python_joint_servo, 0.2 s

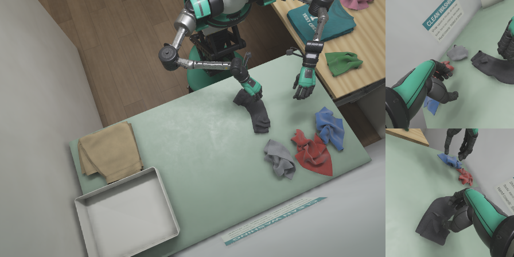R joints 99 53 -76 111 73 -62 24, 575 -101 87, 6 4 -100, 81 58 7, 42, tips 15 18 124, 21 75 125, 4 75 125, -12 76 122, -28 78 110. L joints 109 39 -80 88 75 -56 23, 679 74 151, 17 -11 -98, -85 48 -20, 45, tips 15 -17 125, 21 -77 125, 4 -76 125, -12 -77 122, -28 -79 110. Torso joints 133. Base. Camera 944 -578 1206, -27 10 -96, 40 92 -2
right.servo_j([1.734, 0.925, -1.326, 1.933, 1.277, -1.076, 0.424])
right.gripper.move(0.042)
right.move_thumb(0.015, 0.018, 0.124)
right.move_index(0.021, 0.075, 0.125)
right.move_middle(0.004, 0.075, 0.125)
right.move_ring(-0.012, 0.076, 0.122)
right.move_little(-0.028, 0.078, 0.110)
left.servo_j([1.899, 0.685, -1.396, 1.539, 1.303, -0.979, 0.408])
left.gripper.move(0.045)
left.move_thumb(0.015, -0.017, 0.125)
left.move_index(0.021, -0.077, 0.125)
left.move_middle(0.004, -0.076, 0.125)
left.move_ring(-0.012, -0.077, 0.122)
left.move_little(-0.028, -0.079, 0.110)
torso.move(0.133)
base.move(0.000, 0.000, 0.000)

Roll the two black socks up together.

right.servo_j([1.716, 1.015, -1.302, 2.023, 1.289, -1.053, 0.432])
right.move_index(0.021, 0.074, 0.125)
right.move_middle(0.004, 0.076, 0.125)
right.move_ring(-0.012, 0.075, 0.121)
left.move_index(0.021, -0.076, 0.125)
left.move_little(-0.027, -0.079, 0.110)
